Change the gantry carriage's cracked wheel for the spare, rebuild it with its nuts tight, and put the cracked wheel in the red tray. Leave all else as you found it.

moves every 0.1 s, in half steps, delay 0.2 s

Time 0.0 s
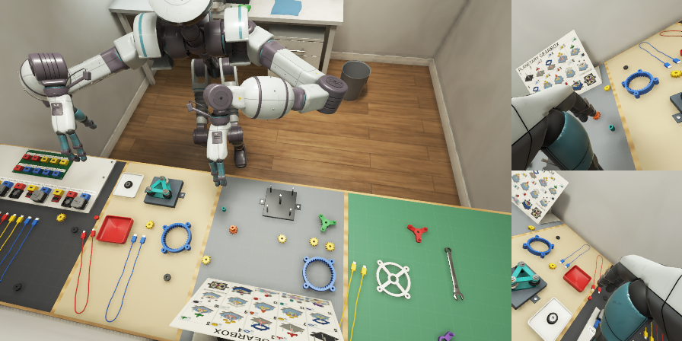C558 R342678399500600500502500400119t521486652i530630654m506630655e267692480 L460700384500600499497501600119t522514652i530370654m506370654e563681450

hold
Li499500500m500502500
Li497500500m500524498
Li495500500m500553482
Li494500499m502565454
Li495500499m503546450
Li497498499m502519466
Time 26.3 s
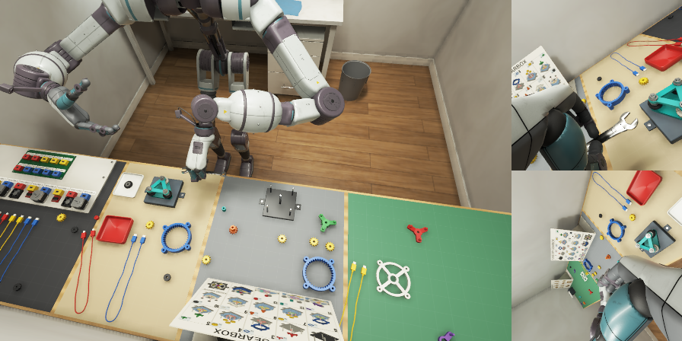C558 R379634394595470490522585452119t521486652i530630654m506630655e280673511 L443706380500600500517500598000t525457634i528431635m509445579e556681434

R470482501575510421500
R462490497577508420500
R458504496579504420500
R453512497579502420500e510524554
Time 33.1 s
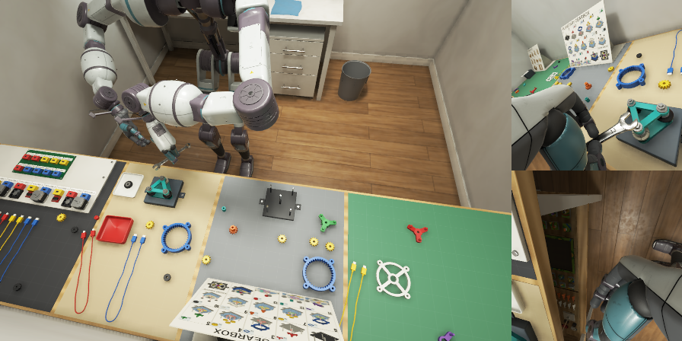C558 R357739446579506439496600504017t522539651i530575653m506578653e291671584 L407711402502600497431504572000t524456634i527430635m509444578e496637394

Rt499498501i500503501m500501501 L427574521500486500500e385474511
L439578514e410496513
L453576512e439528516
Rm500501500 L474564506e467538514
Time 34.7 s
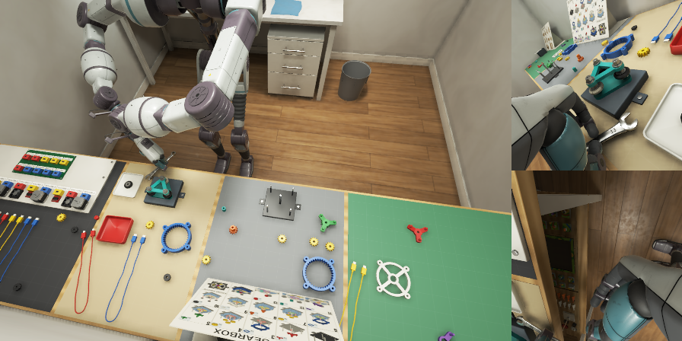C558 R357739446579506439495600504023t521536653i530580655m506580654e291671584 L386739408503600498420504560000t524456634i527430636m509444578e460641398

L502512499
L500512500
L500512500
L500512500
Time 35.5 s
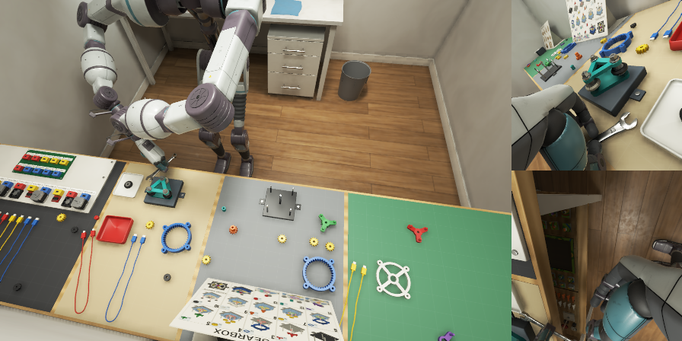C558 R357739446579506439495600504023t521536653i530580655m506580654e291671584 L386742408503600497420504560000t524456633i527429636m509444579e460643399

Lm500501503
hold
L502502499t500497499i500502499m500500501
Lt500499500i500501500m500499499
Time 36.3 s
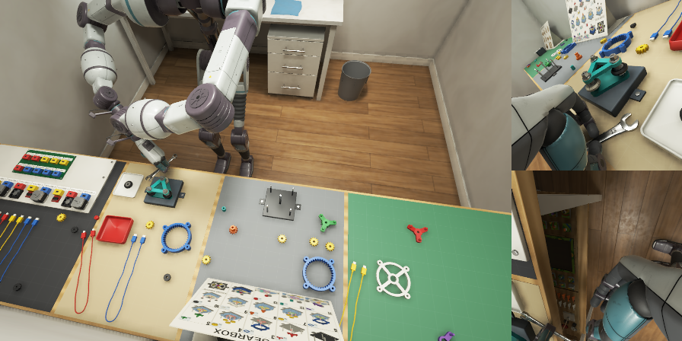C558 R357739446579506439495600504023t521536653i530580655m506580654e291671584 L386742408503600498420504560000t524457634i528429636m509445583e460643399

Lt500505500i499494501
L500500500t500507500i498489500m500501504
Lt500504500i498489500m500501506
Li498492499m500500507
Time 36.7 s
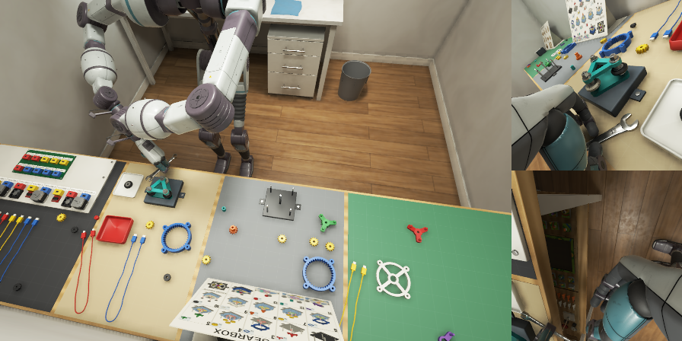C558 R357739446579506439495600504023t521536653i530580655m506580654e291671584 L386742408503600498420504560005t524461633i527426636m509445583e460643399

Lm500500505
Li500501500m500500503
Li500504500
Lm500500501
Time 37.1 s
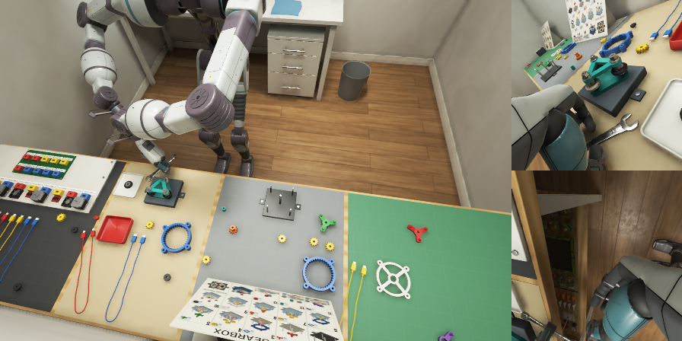C558 R357739446579506439495600504023t521536653i530580655m506580654e291671584 L386742408503600498420504560012t524464633i525416635m509446591e460643399

hold
L500494500i500501500
L500478500
L500456500
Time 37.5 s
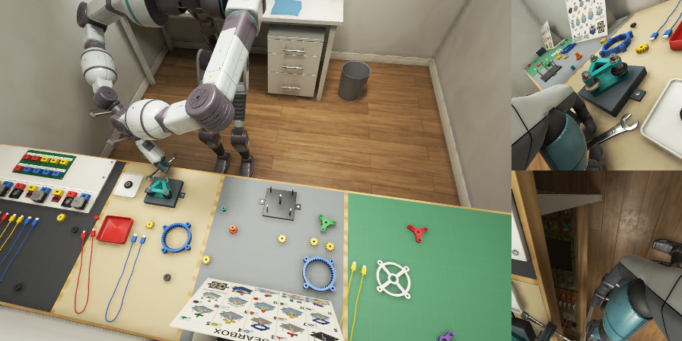C558 R357739446579506439495600504023t521536653i530580655m506580654e291671584 L386742408503600498420504560011t524464633i526420635m509446593e460643399

L500430500e508458491
L500410500e510444490
L500398497e512434490
L506398495502504499500e510404490
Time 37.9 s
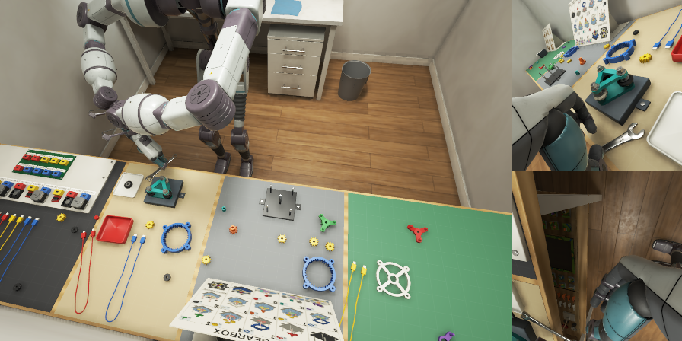C558 R357739446579506439495600504023t521536653i530580655m506580654e291671584 L386731408503600497420504560010t524463633i526420635m509446593e462639397

L523404487502514499500e525390490
L542418476502524499500e555402489
L560442467501536502500e586426489
L575468460501544502500e606442491
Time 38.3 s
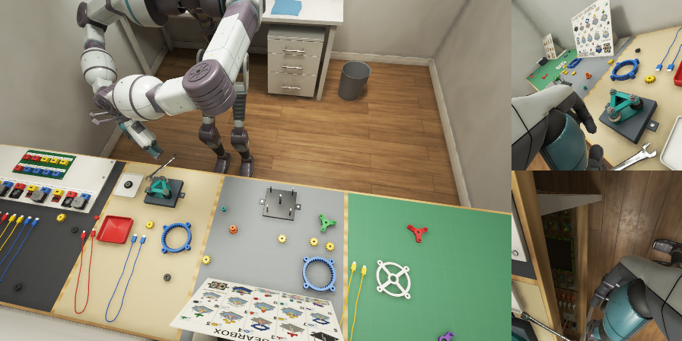C558 R357739446579506438496600504023t521536653i530580655m506580654e291671584 L388713407503600497423504563010t524463633i526420635m509446593e465621395

L582482455501548502500e618448497
L583490453503548500500e626452503
L583492453501548502500e637472510
L583492456501548502500e648484517
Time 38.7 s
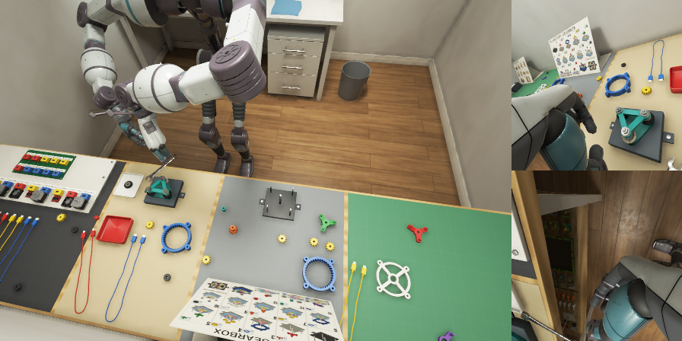C558 R357739446579506439495600504023t521536653i530580655m506580654e291671584 L404704398501600498448503585010t524463633i526420635m509446593e485607393

L583492456501548502500e648484527
L574492458501544502500e633478534
L559492468498534501500e603482532
L540498480500522500500e573490523
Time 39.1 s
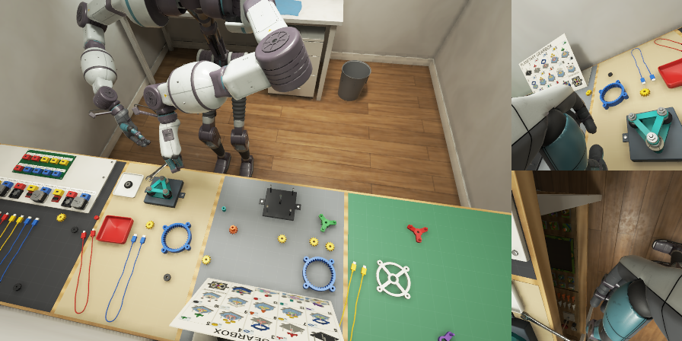C558 R357739446579506439495600504023t521536653i530580655m506580654e291671584 L421703388501600499480502598010t524463633i526420635m509446593e514602396

L517500489500512500500e536496512
hold
L497498500
hold
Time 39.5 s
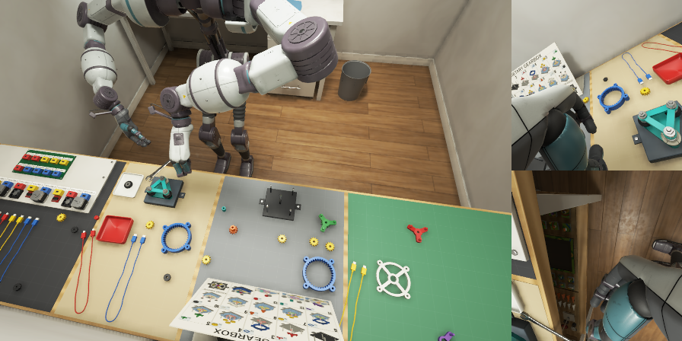C558 R357739446579506438495600504023t521536653i530580655m506580654e291671584 L428702384501600498495502600010t524463633i526420635m509446593e530599401

hold
hold
hold
L498502501501502502500
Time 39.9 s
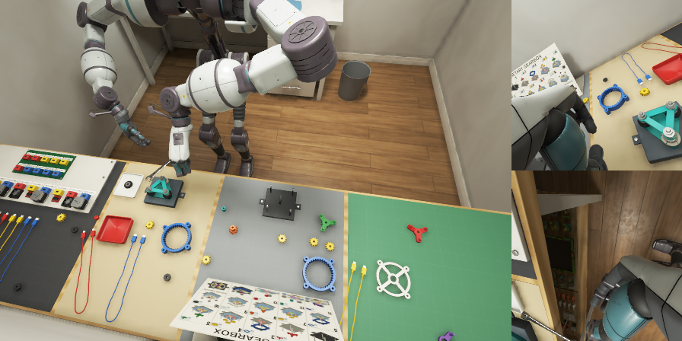C558 R357739446579506439495600504023t521536653i530580655m506580654e291671584 L428702384501600498495502600010t524463633i526420635m509446593e530599401

L494502502504504502500e511516501
L493504503507508502500e523528502
L494504505508512501500e529538504
L491502505510514502500e532544508
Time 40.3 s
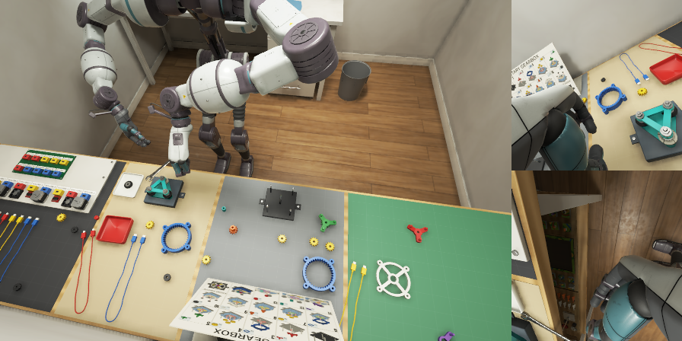C558 R357739446579506439495600504023t521536653i530580655m506580654e291671584 L427702385500600500497500600010t524463633i526420635m509446593e531600402

L493502503511516504500e537550511
L494504502511520504500e543556514
L499504498511522504500e551566518
L502496493511524507500e553562524
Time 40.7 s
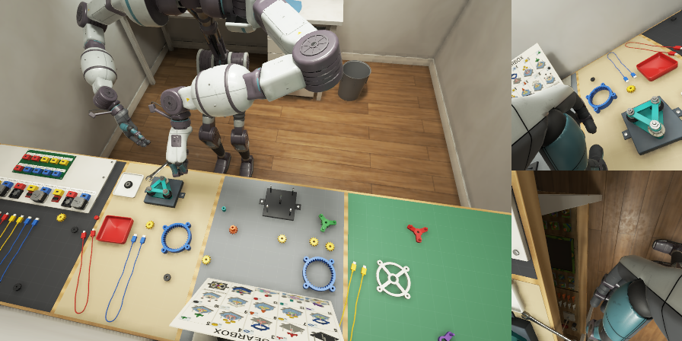C558 R357739446579506439495600504023t521536653i530580655m506580654e291671584 L425702386499600506506494600010t524463633i526420635m509446593e537609403

L511498488509524508500e558566530
L519494482505524509500e564566538
L529496479503524507500e562568542
L537494475501524507500e565564548
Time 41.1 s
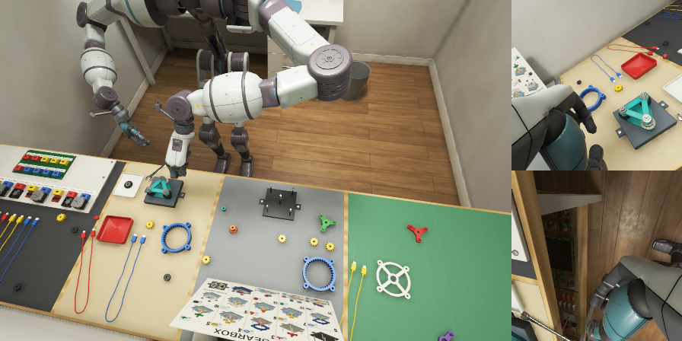C558 R357739446579506439495600504023t521536653i530580655m506580654e291671584 L426702385497599514525487596010t524463633i526420635m509446593e547622407

L544496472497524505500e562558551
L550494467494522505500e558550553
L558496466494520505500e557546554
L562496465493518503500e555540556
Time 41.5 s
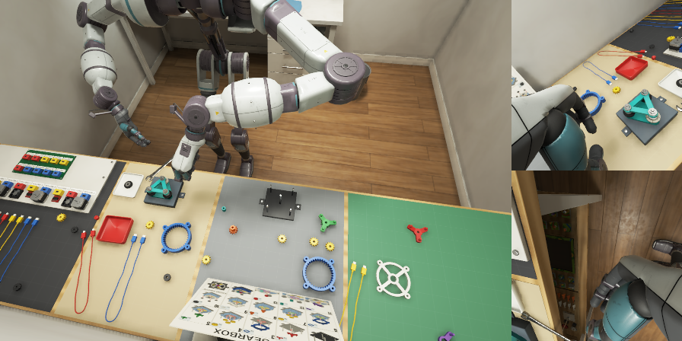C558 R357739446579506439495600504023t521536653i530580655m506580654e291671584 L434701379496599514541488590010t524463633i526420635m509446593e559634416

L565496466490518500500e551532554
L564494468489516499500e547524552
L563496472490514498500e541520547
L557496475490512498500e534516542
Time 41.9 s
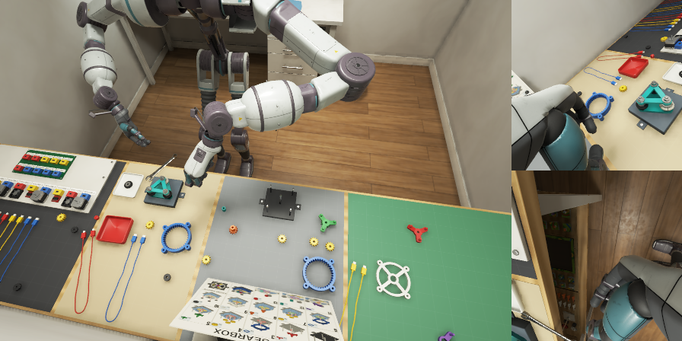C558 R357739446579506439495600504023t521536653i530580655m506580654e291671584 L447700372497600509553494584010t524463633i526420635m509446593e571642427

L549496478492510499500e529510536
L542498482493508498500e524508530
L533498486493506498500e519504523
L521496491e511502514
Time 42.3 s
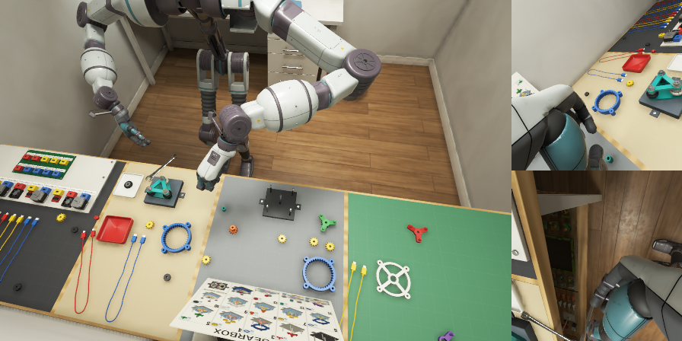C558 R357739446579506439495600504023t521536653i530580655m506580654e291671584 L458699367498600503560499580010t524463633i526420635m509446593e578646436

L510500497e506502508
L504500499
hold
hold
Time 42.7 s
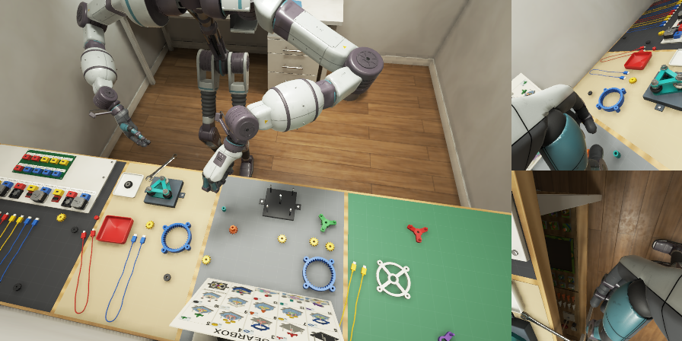C558 R357739446579506439495600504023t521536653i530580655m506580654e291671584 L462699365499600500562500579010t524463633i526420635m509446593e581647439

hold
R519500485
R539502471
R553504460
R557506456
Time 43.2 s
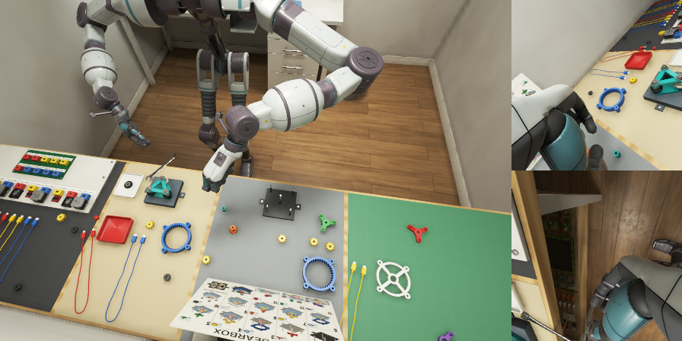C558 R359739445579506439495600504023t521536653i530580655m506580654e291672583 L462698365499600500562500579010t524463633i526420635m509446593e581646439

R560504454
R560504454
R559504455
R559504455
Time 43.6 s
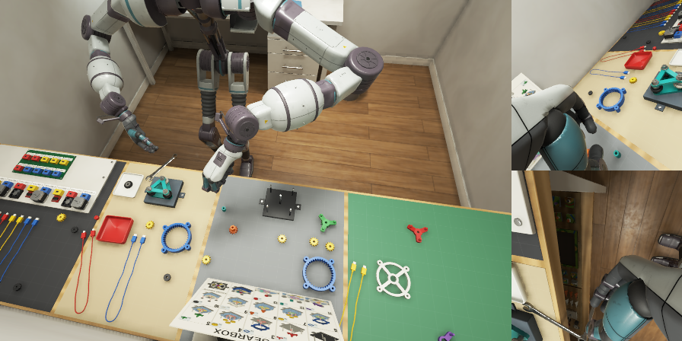C558 R370740436579506439496600504023t521536653i530580655m506580654e293684575 L462699365499600500562500579010t524463633i526420635m509446593e581646439

R554504459
R546504465
R528502480
R511500494
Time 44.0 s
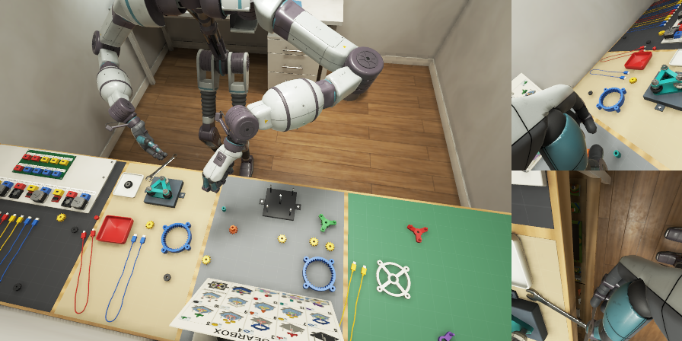C558 R382741427579506439495600504023t521536653i530580655m506580654e301698566 L462699365499600500562500579010t524463633i526420635m509446593e581646439

hold
hold
hold
hold
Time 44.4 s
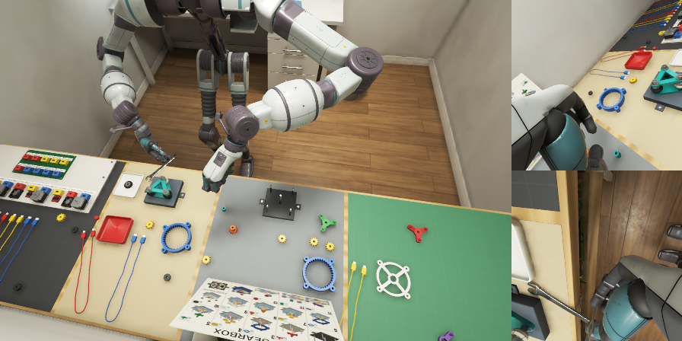C558 R386741424579506439495600504023t521536653i530580655m506580654e304702564 L462699365499600500562500579010t524463633i526420635m509446593e581646439

R514502491499502498500t500501500i500498500
R529504482497504500500t501505499i500496499m500499500
R537504475t500502500i500498500
R531502475t500502500i500498500
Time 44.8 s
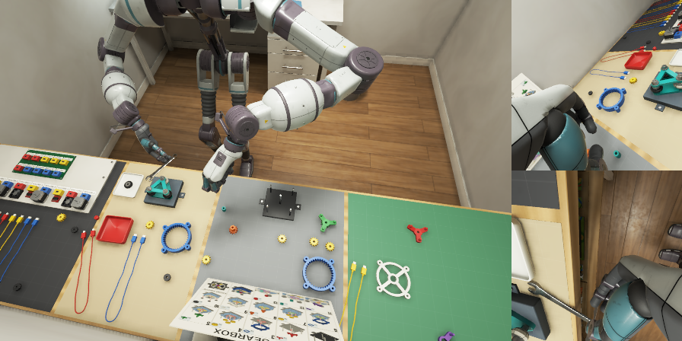C558 R387742423578505438496600504022t521537653i530579655m506580654e305703563 L462699365499600500562500579010t524463633i526420635m509446593e581646439

R519502485t501506498i500495498m500498499
Rt500501500i500500499m500499500
R500500500t500498500i500502500m500498500
hold
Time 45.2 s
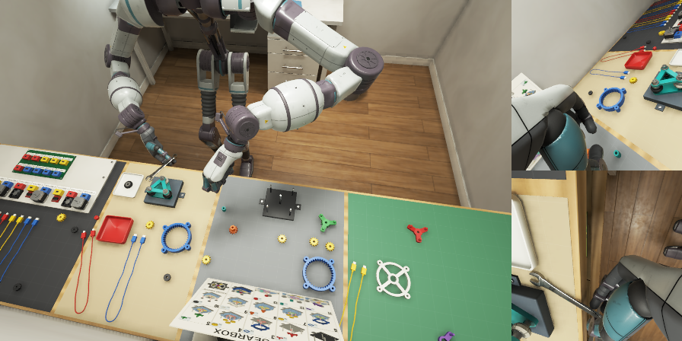C558 R392742419578505437495600503014t522542652i530574653m506578654e311709560 L462699365499600500562500579010t524463633i526420635m509446593e581646439

Rt500499501i500501501
Rt500503500i500497500m500496500
Rt500504500i500496500m500496500
Rt500505500i500496500m500495500
Ri500496500m500495500
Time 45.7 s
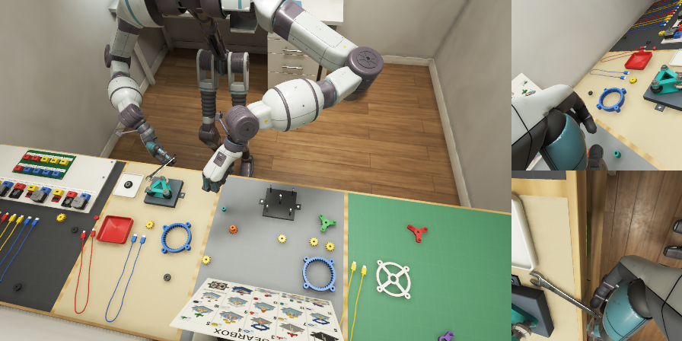C558 R392742419578505437495600503017t521539653i530577654m506577654e311710560 L462699365499600500562500579010t524463633i526420635m509446593e581646439

Rt500504500i500496500m500495500
Rt500504500i500495500m500495500
Rt499500500i500496500m500495500
Rt500499500i500495500m500501500
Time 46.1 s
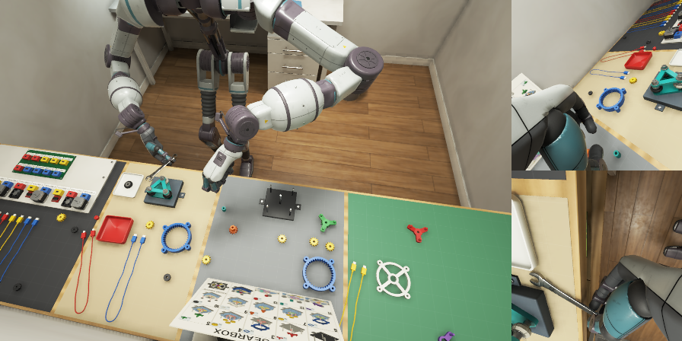C558 R392742419578505437495600503005t522545653i530571654m506570654e311710560 L462699365499600500562500579010t524463633i526420635m509446593e581646439

Rt501506498i500498499m500499499
Rt502515495i500494497m500497498
Rt502520493i500491495m500494497
Rt501515496i500492497
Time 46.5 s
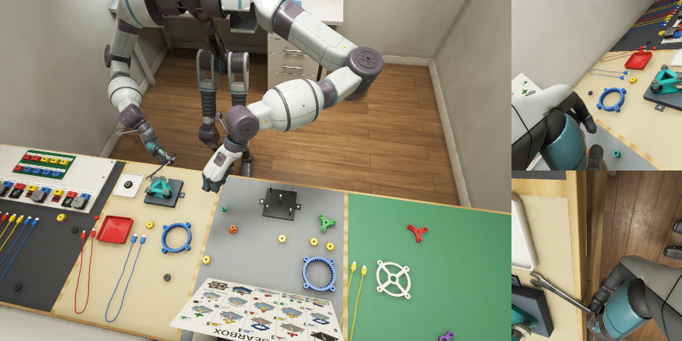C558 R392742419578505437495600503003t521545653i530567655m506568655e311710560 L462699365499600500562500579010t524463633i526420635m509446593e581646439

hold
hold
Rt502514495
hold
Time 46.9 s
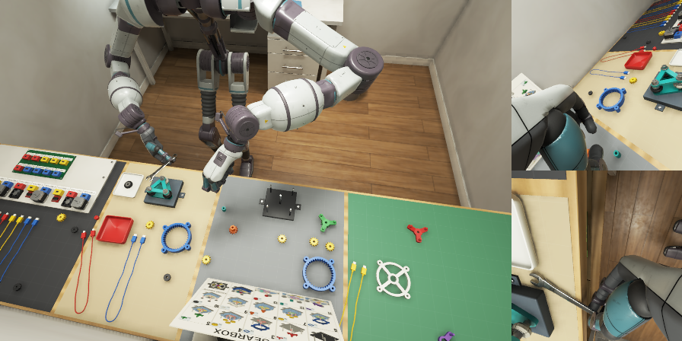C558 R392742419578505437495600503000t521547653i530567654m506568654e311710559 L462699365499600500562500579010t524463633i526420635m509446593e581646439

R500498500
R500480500
R500456500t502512496i499493497m501495498
R500426500t501511496
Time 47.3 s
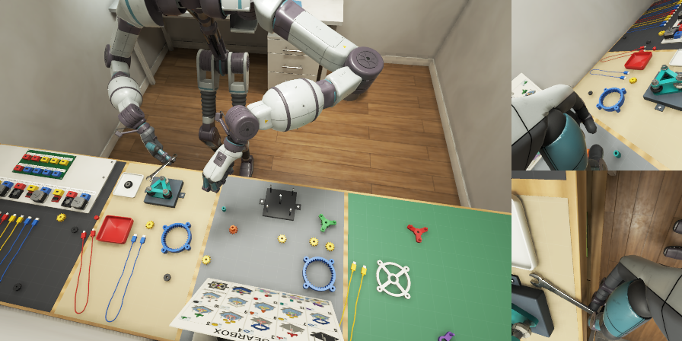C558 R392742419578505437495600503000t521547653i530567654m506568654e311709560 L462699365499600500562500579010t524463633i526420635m509446593e581646439

R502408499m500497499
R514406499504494499500t501513496i500490496
R530416499506486498500t501514495i500489496m500496498e471488441
R548438499510478497500t501515495e477496421
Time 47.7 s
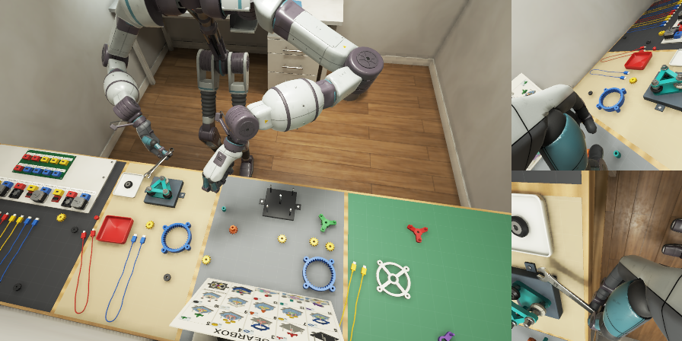C558 R392731419577506437495600503000t522548653i530568654m506566654e308708558 L462698365499600500562500579010t524463633i526420635m509446593e581646439

R561460499515472496500e489506411
R561478499515472496500
R549490497510476497500
R529508495506486498500
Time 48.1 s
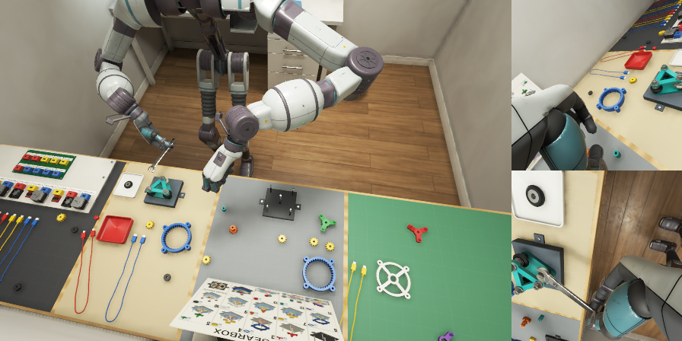C558 R400716420583508446496600509000t522548653i530568654m506566654e304707544 L462699365499600500562500579010t524463633i526420635m509446593e581647439

R512520490504492499500
R504518492
hold
hold
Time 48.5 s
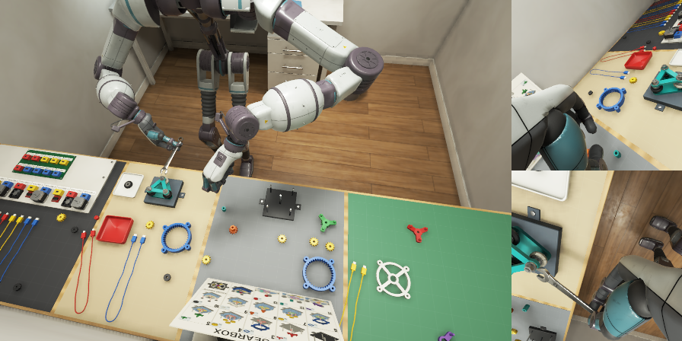C558 R409716419590510458496599516000t522548653i530568654m506566654e306710534 L462699365499600500562500579010t524463633i526420635m509446593e581646439

Rt500512496m500497499
R500500500498500501500t500509497i499492497m500498499
R502498499494504505500
R502496499491506508500
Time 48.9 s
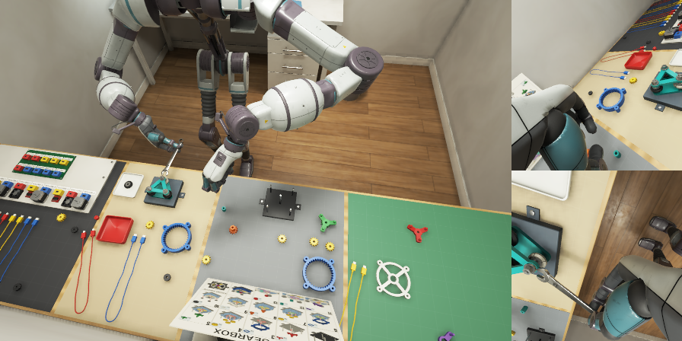C558 R409717419591510459496599516000t522548653i530568654m506567654e306710534 L462699365499600500562500579010t524463633i526420635m509446593e581646439

R502494499t500510497i500491497
R500498500497502503500
hold
Ri500492497
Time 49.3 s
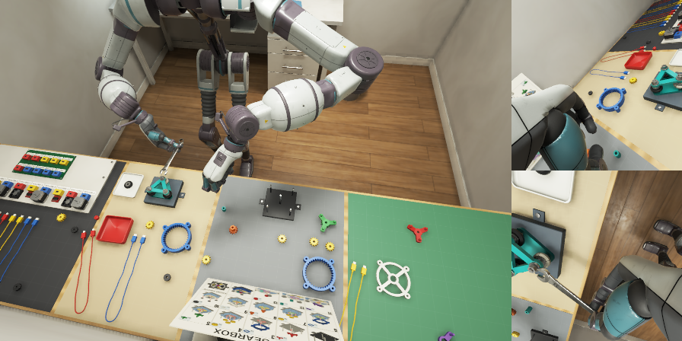C558 R409716418589512456493599512000t522547653i530568655m506567654e306710534 L462698365499600500562500579010t524463633i526420635m509446593e581646439

R499500498
R499502496
R498502491500502500500
R498504488
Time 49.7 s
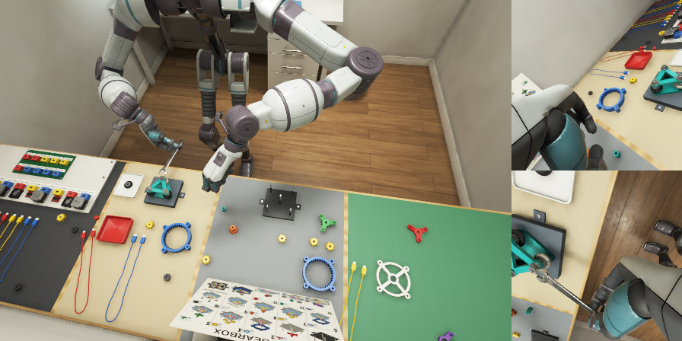C558 R409717418589512456493599511000t522547653i530568654m506567654e306710534 L462699365499600500562500579010t524463633i526420635m509446593e581646439

R498504488t500511497i499491497
R498502488t500513496i499490496m500497499
R498500488t501515495i499488495m500496498
R498500488t501514495i500488495
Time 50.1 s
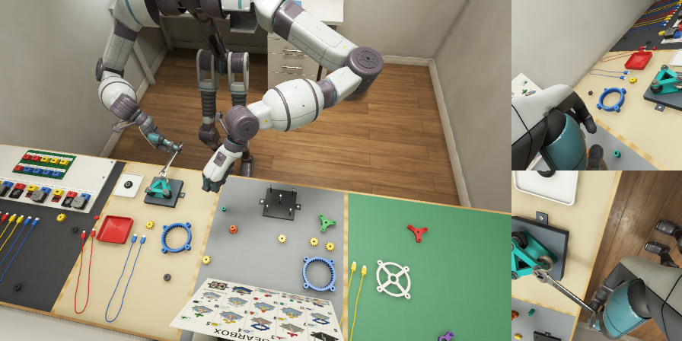C558 R408717416589512455493599512000t522547653i530568655m506567654e307711533 L462699365499600500562500579010t524463633i526420635m509446593e581646439

R498502488
R497502490
R498500494
hold
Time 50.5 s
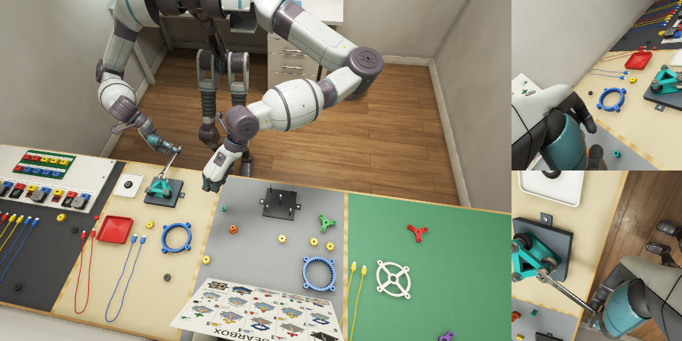C558 R408718413589512455493599511000t522548653i530568654m506567654e308711531 L462699365499600500562500579010t524463633i526420635m509446593e581646439

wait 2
R493502501500494500500t501517494i499487495m501495498
R486502501500486500500t502521492i499484493m501494497
R476500502500476500500t502522491
R468500502500470500500i500483493m500493497
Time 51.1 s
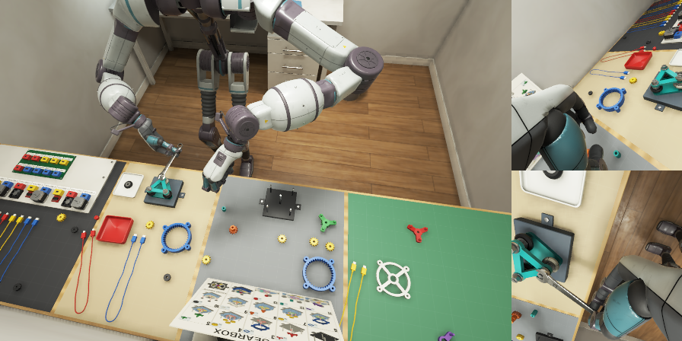C558 R407718413589512456493599511000t522548653i530568654m506567654e307711531 L462699365499600500562500579010t524463633i526420635m509446593e581646439

R462500500500466500500
R456500500500462500500
R451498496498460501500
R451500493498460501500
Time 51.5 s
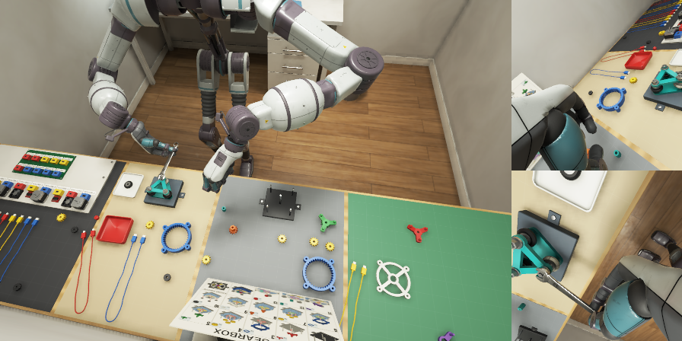C558 R403718414596512474491599510000t521548653i529568654m506567654e302706526 L463699365499600500562500579010t524463633i526420635m509446593e581646439

R453500489500460500500
R457500486500460500500
R463498486499464498500
R470498486499470498500
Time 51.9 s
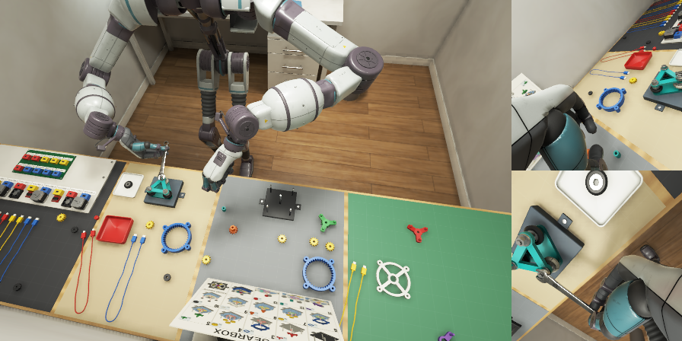C558 R394718415599512501488599507000t521548653i529568654m506566654e298701518 L462698365499600500562500579010t524463633i526420635m509446593e581646439

R482500491500482500500
hold
R499500498
hold
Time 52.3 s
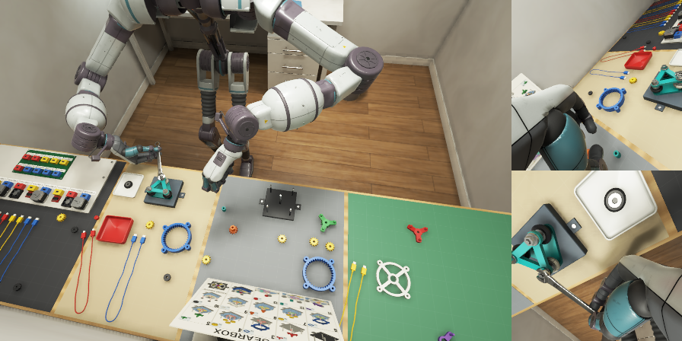C558 R388718414597511522488599504000t521548653i529568654m506566654e298699509 L462699365499600500562500579010t524463633i526420635m509446593e581646439

R500500497t502521492i500485493m501494497
R504500499t502519493i500486494m501495497
R506500501498504501500t501518494i500487495m500495498
R500498510t501516494
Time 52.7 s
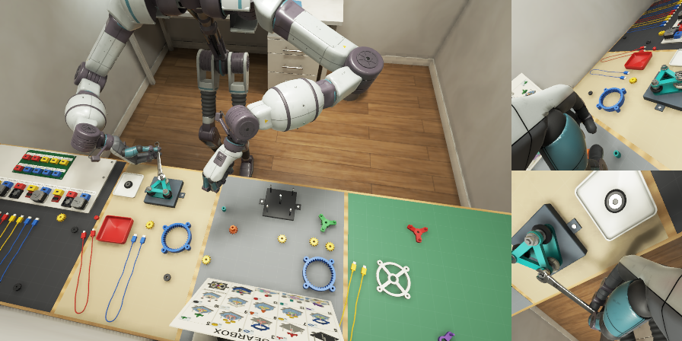C558 R388718414597511522487599504000t521548653i530568654m506566654e298699508 L462698365499600500562500579010t524463633i526420635m509446593e581646439

R491492520m500496498
R487482526t501515495
R488474523
R500476513500504500500
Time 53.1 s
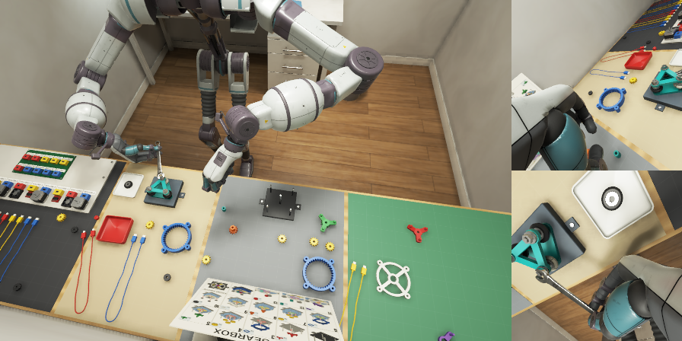C558 R388717415597512520487599504000t522548653i530568654m506566654e297698511 L462699365499600500562500579010t524463633i526420635m509446593e581646439

R511486501500512500500i499488495
R529494492499520498500
R541498484499528498500
R553500483500534500500
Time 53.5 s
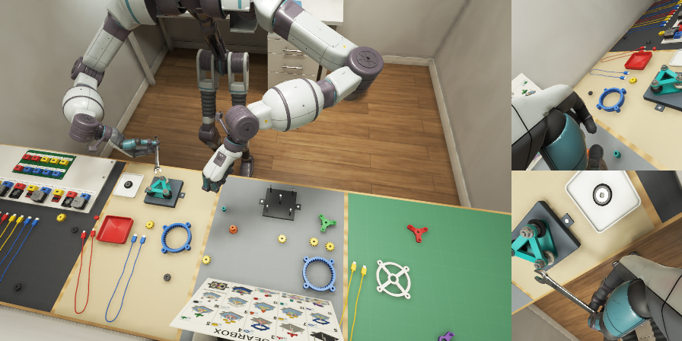C558 R387713418598512516487599504000t522548653i530567654m506567654e294696514 L462698365499600500562500579010t524463633i526420635m509446593e581646439

R559500481500538500500
R560502479498540501500
R562502478498540501500
R562502478498540501500
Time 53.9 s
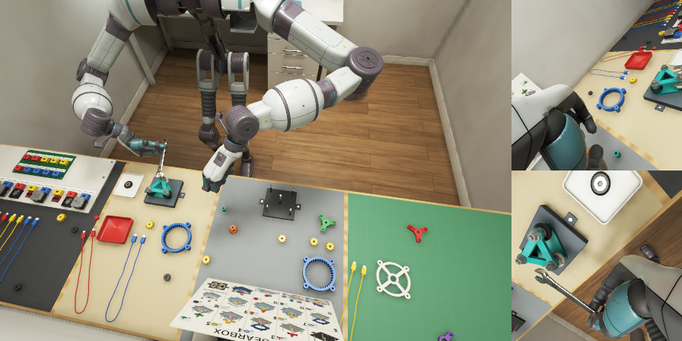C558 R397713414599512494488599507000t522548653i530567654m506566654e297701517 L462699365499600500562500579010t524463633i526420635m509446593e581646439

R560500479499540498500
R551500484499534498500
R540504486500526500500
R523516484498516501500
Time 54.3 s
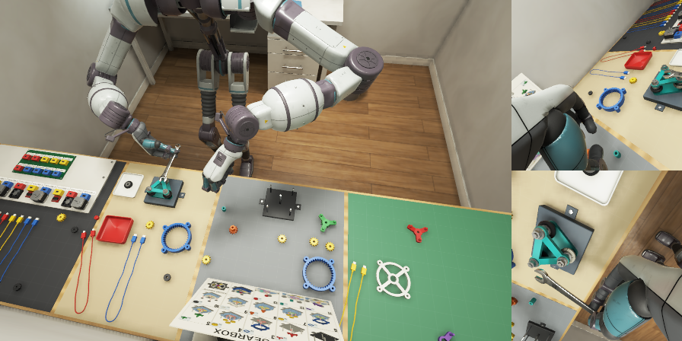C558 R410713408594512467490599509000t522548653i530567654m506566654e305708518 L462699365499600500562500579010t524463633i526420635m509446593e581646439

R510526484500508500500
R502522490500504500500
hold
hold
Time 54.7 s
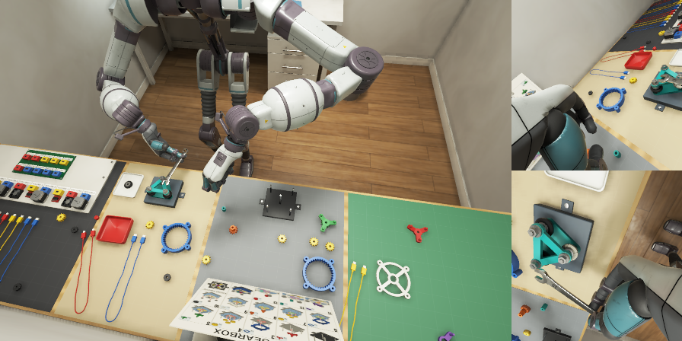C558 R415716404589512455491599510000t522548653i530567654m506566654e311714519 L462699365499600500562500579010t524463633i526420635m509446593e581646439

hold
R499506498500498500500
R497512497
R497510497500498500500
